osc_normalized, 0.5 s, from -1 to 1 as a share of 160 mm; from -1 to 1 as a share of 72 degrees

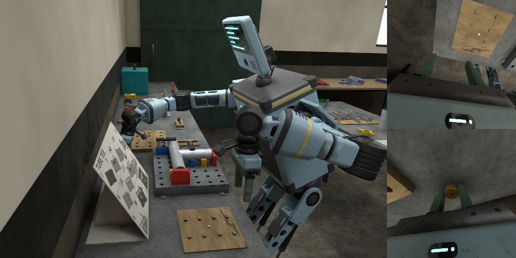R 684 -269 23, 20 -6 -98, 29 96 0, 32. L 390 467 215, 0 0 -100, -11 -99 0, 69. Base. Camera 742 1139 649, -27 -91 -33, -96 27 4

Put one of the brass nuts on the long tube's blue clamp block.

[-0.284, 0.109, 0.441, 0.002, 0.005, 0.212, 1.00, 0.000, 0.000, 0.000, 0.000, 0.000, 0.000, -0.26, 0.000, 0.000, 0.000]
